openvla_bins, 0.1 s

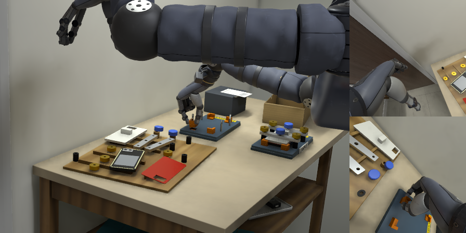R 53 11 1814, 13 93 35, -88 -5 47, 7, tips 16 31 124, 16 60 126, 7 45 62, -10 43 56, -22 42 51. L -177 -162 1262, -6 96 29, 95 14 -28, 96, tips 15 12 123, 21 -106 124, 4 -106 125, -13 -107 122, -28 -104 102. Base. Camera 578, 6 -96 -29

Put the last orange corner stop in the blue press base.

127 129 128 130 128 129 0 128 128 128 128 128 128 128 128 128 128 128 128 128 128 128 128 128 128 128 128 128 255 128 128 128 128 128 128 128 128 128 128 128 128 128 128 128 128 128 128
